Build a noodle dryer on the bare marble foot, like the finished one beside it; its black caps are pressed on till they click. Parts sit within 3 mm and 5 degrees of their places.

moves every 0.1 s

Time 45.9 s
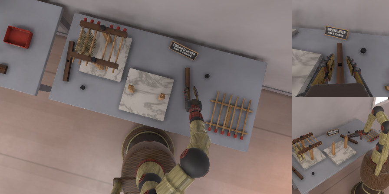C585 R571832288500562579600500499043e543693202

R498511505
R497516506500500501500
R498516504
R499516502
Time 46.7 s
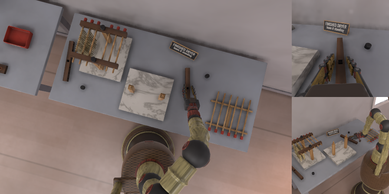C585 R571845291500562579600501499043e547704208

R499505499
hold
hold
R500498499500500500476
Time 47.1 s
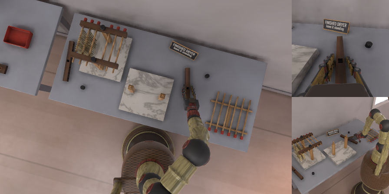C585 R571847291500562579600501499043e548705209

Re509495513
Re508495512
hold
Re502499506
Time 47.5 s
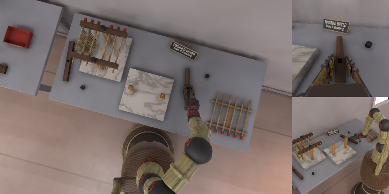C585 R571847291500562578600501499032e549704211

hold
hold
hold
hold
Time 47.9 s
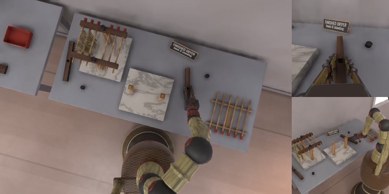C585 R571847291500562578600501499029e550704211

hold
R499487499
R499474499
R498461499500501500500
R497455498500502500500
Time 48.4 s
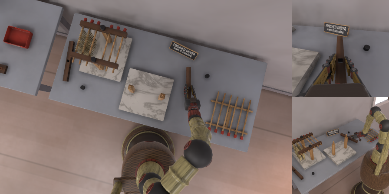C585 R571838291500562578600501499029e547697208

R495450498500503500500
R494447498500504500500
R491447496500504500500
R487448495501504500500
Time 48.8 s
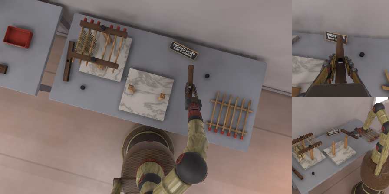C585 R568818290505562578600501493029e536681198

R483450493501504500500
R479451492500503500500
R475454491500503500500
R471456490500504500500
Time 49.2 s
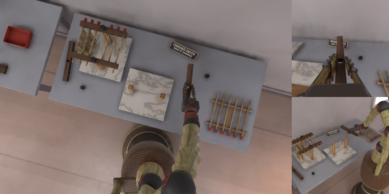C585 R561799287509562578599500488029e522668184

R467460488501504500500
R464462486501503500500
R461467485500503501500
R460471485500503501500
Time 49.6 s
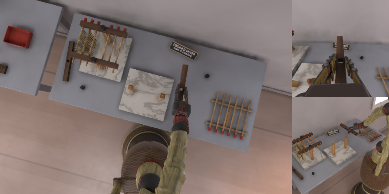C585 R547784281514562577598500482029e508661166

R464479487500503500500
R470485490500502500500e489505466
R474489491500502501500e494503475
R475492492e498498482
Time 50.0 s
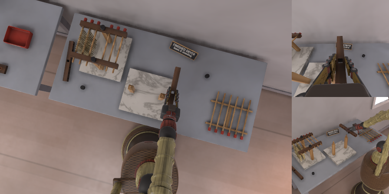C585 R534777277518562577597500477029e502663150

R473498490500501501500
R473499491501502500500
R479504491500502500500
R488505495
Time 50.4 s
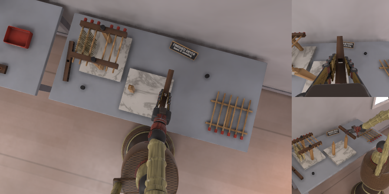C585 R523777273520561576597499475029e503659149

R495503497
R499500497500500501500
hold
hold
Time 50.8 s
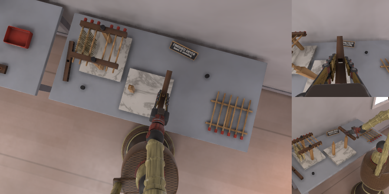C585 R522778273520562576597500475029e503659149

hold
hold
hold
R502498499
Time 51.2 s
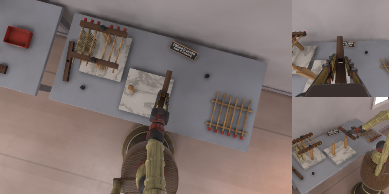C585 R522779273520562576597500475029e503659149

hold
hold
hold
R501501500
R502503501
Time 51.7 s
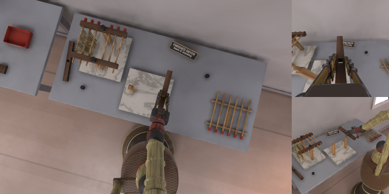C585 R522779273520562576597500475029e503659149

R502506501500501501500
R501508501
R501511500
R501513499
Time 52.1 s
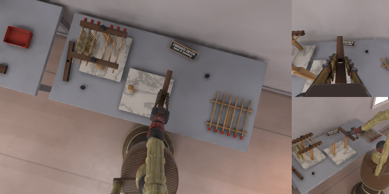C585 R523783274520562576597501474029e504661153

R501512498
R501511498
R501512499
R501514499
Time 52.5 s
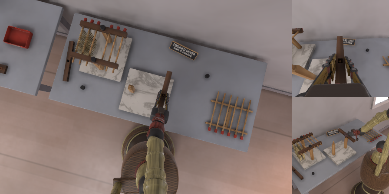C585 R523789274520562576597501474029e504663157

R501512499
R500508499
R500504498
hold
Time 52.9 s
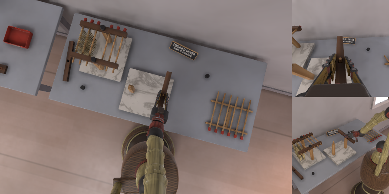C585 R523793274520562576597501474029e504664160

hold
R501500499
R501500499500500500513
hold
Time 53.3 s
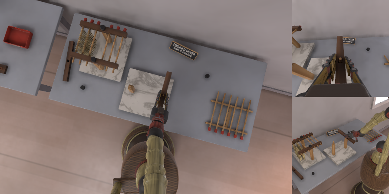C585 R523793274520562576597501474029e504664161

hold
hold
hold
hold
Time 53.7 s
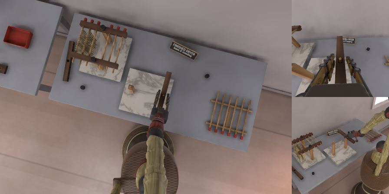C585 R523793274520562576597501474042e504665161

hold
hold
R500488496
R498477494
R494467494
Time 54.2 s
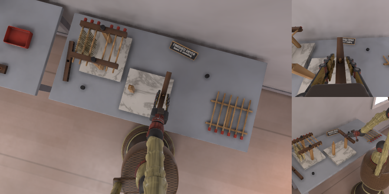C585 R522789273520562576597501474042e504663156

R488466497500499501500
R477467505
R465471512500499500500
R457476517
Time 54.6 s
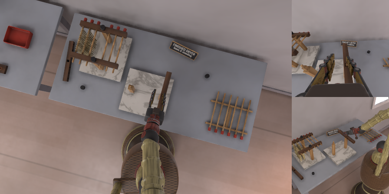C585 R513776274519562576597501475042e504655152

R453479519500498500500
R450482519
R449484518500497500500
R448488519
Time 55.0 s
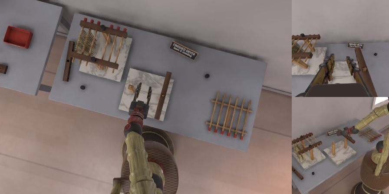C585 R493769282518562576597500477042e503650160

R448491520501498501500
R449493521501498501500
R449494520500497500500
R449494520500497500500
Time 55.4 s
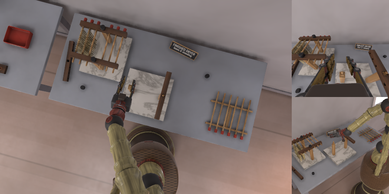C585 R472767291517562577598500479042e496650172

R449495520
R449496520501498501500
R449496520501497501500
R449497520
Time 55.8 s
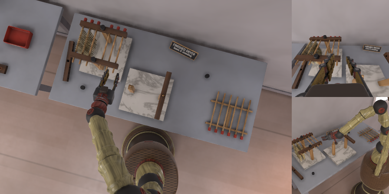C585 R450766300515562577598500481042e486652182

R449496520501497501500
R449497520
R449497520500498500500
R449497520500498500500
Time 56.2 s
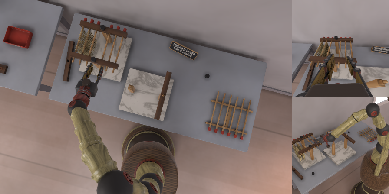C585 R428765308513562577599500483042e474657192

R449497520
R450498519501498501500
R450498519
R450499520501498500500
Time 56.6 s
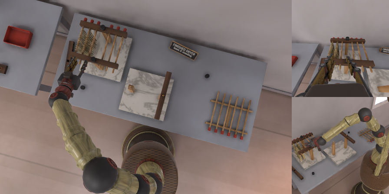C585 R406766317512562578599500485042e461665200

R450501520
R450505520
R451509519
R454515518501499501500
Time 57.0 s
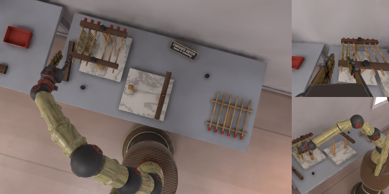C585 R385768326512562578599499485042e447677208

R457522517
R463531515
R469538513
R476546509
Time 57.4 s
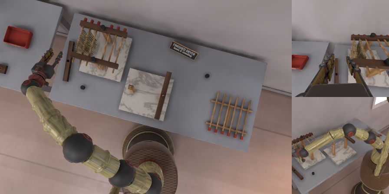C585 R369781332512562578599499486042e434693216

R483549507
R489553504
R493554503
R495555502
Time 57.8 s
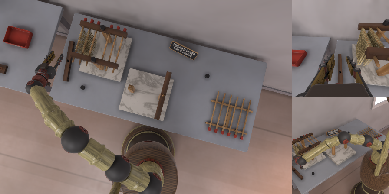C585 R362803335512562578599499486042e426709221

R497555501
R498553501
R498549500
R499536500
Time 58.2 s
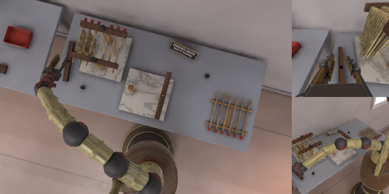C585 R360826336512561578599499486042e422725224

R500523499
R501508499
hold
hold
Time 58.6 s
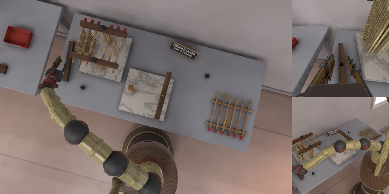C585 R360832336511561578599500486042e420730225

hold
hold
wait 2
R502497499
hold
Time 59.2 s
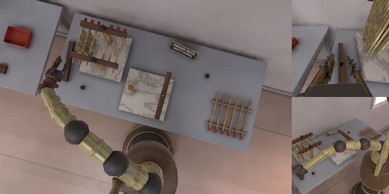C585 R360832336511561578599500486042e421730225

R502497498
hold
hold
R503504502
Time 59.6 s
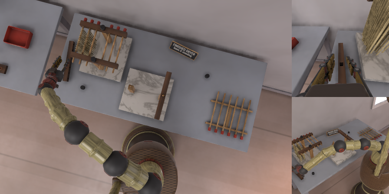C585 R360832336511561578599500486042e421730225

R505511505499500500500
R506517507
R504517506
R503517502
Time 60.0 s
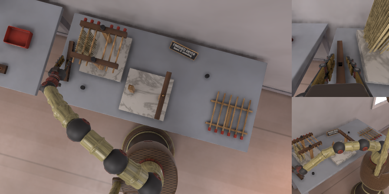C585 R362840339511562577599499486042e421736227

R501514500
R501512499
R501512498
R501508499
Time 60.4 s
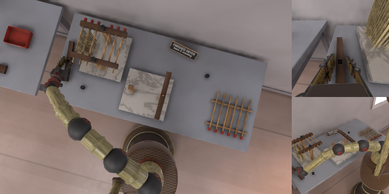C585 R361846339511562578599499486042e420741228

R501505499
hold
R502498498
R502497498500500500476
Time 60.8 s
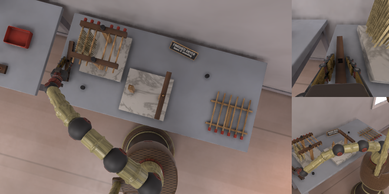C585 R361847339511562578599499486042e420742228

hold
hold
hold
hold
hold
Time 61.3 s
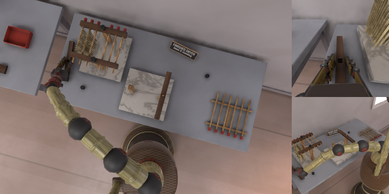C585 R362847339511562578599499486035e420743228

hold
hold
hold
hold
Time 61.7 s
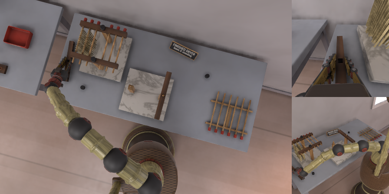C585 R362847339511562578599499486029e420742228

hold
hold
R502486498
R502473498
R502457498
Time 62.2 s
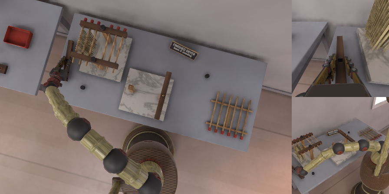C585 R361841339511562578599499487029e420738228

R505451497
R506445497
R507444497
R507443497
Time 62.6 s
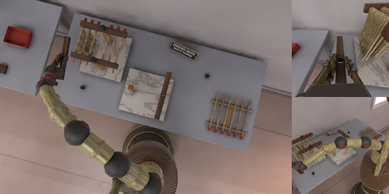C585 R363820338511562578599500487029e424722225

R507443496
R507442496
R509441495
R511442495500501500500
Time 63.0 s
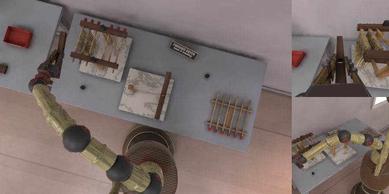C585 R366797336511562578599500487029e429706221

R513443494
R517446492500502500500
R522447490
R528451486
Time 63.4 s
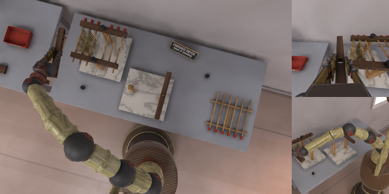C585 R373776333512562577599500485029e437691216

R533455484500502500500
R539463482
R543470480500503499500
R547479478500503499500
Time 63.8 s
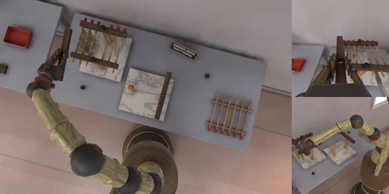C585 R389762326513562577599500483029e449675207

R549484476500503500500
R551489476500503500500
R551492476500503500500
R551496476500503500500
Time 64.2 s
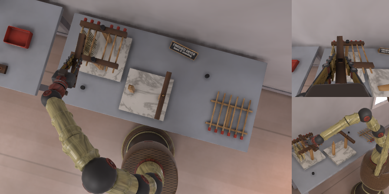C585 R409758316515562577598501480029e462664198

R551499476500503499500
R551500476499503499500
R551501475499503500500
R551501475500503500500
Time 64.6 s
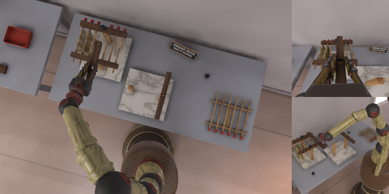C585 R430759307518562577597500477029e474656189

R551503475
R551505476500502500500
R551508476
R549512477
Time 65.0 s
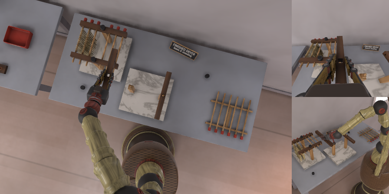C585 R450762297519562577597501476029e485652180

R547516477
R543521479
R540524481500501499500
R534525484
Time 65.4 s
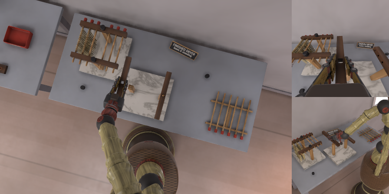C585 R467771289519561577597500475029e492652175

R527523486
R519517490
R512510493
R507504496
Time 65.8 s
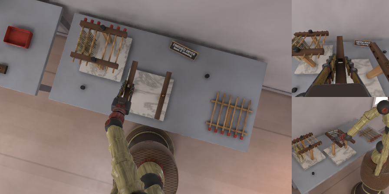C585 R474778286520562576597500475029e493653176

hold
hold
hold
R501499500499501500500
R502502501499501499500
